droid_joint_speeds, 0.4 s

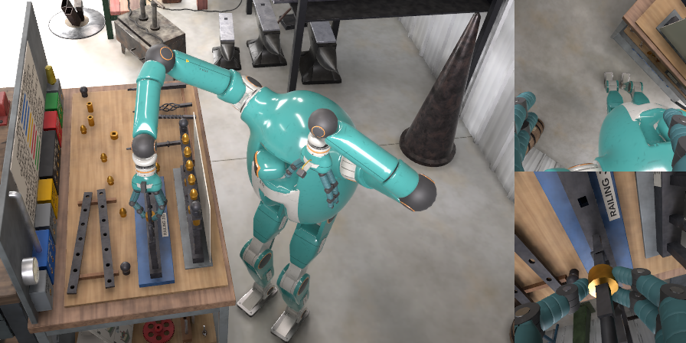R joints -47 147 54 99 -56 47 94, 500 -210 1020, 24 23 -94, -56 82 6, 19, tips 0 -17 144, 12 20 146, -12 18 145. L joints 132 80 -65 112 -42 113 -15, 276 208 1275, 0 0 -100, 0 -100 0, 126, tips 0 75 145, 12 -74 147, -12 -74 147. Torso joints 472. Base. Camera 1212 689 2446, -55 -39 -73, -63 78 6

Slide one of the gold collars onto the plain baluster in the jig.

[-0.26, 0.00, 0.13, 0.03, -0.23, -0.10, 0.11, 0.97, 0.000, 0.000, 0.000, 0.000, 0.000, 0.000, 0.000, 0.000, 0.000, 0.00, 0.00, 0.00, 0.00, 0.00, 0.00, 0.00, 0.00, 0.000, 0.000, 0.000, 0.000, 0.000, 0.000, 0.000, 0.000, 0.000, -0.001, 0.000, 0.000, 0.000]
